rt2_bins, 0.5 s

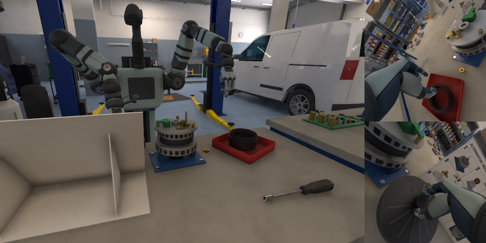R 510 -118 97, 1 1 -100, 99 12 1, 31, tips 13 17 104, 20 60 106, 5 61 105, -8 34 48. L 498 310 241, 0 -2 -100, -97 25 -1, 22, tips 12 -15 105, 12 -63 105, 5 -36 62, -8 -34 55. Base. Camera 1184 -105 384, -90 29 -33, 31 95 1

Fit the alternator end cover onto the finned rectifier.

0 134 156 215 128 128 137 203 128 133 126 128 126 127 129 126 127 128 128 128 128 128 128 128 128 128 186 128 128 128 128 128 128 128 128 128 128 128 128 128 128 128
